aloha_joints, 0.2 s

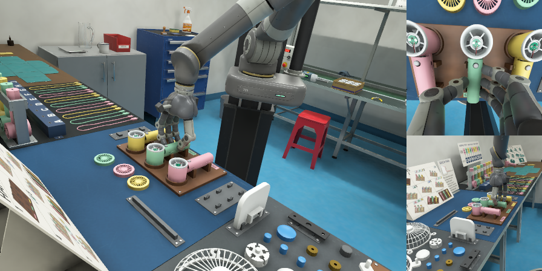R joints -20 50 -63 136 63 50 12, 353 -230 63, 1 -5 -100, -59 -81 3, 23, tips 0 -23 175, 30 23 178, 0 23 178, -30 23 178. Torso joints 809. Base. Camera 1206 -52 502, -90 -10 -42, -16 98 12
[-0.352, 0.874, -1.104, 2.377, 1.092, 0.868, 0.218, 0.15, 0.000, -0.023, 0.175, 0.030, 0.023, 0.178, 0.000, 0.023, 0.178, -0.030, 0.023, 0.178, 0.809, 0.000, 0.000, 0.000]

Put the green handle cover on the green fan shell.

[-0.346, 0.879, -1.097, 2.375, 1.097, 0.867, 0.214, 0.16, 0.000, -0.025, 0.175, 0.030, 0.025, 0.178, 0.000, 0.025, 0.178, -0.030, 0.025, 0.178, 0.809, 0.000, 0.000, 0.000]
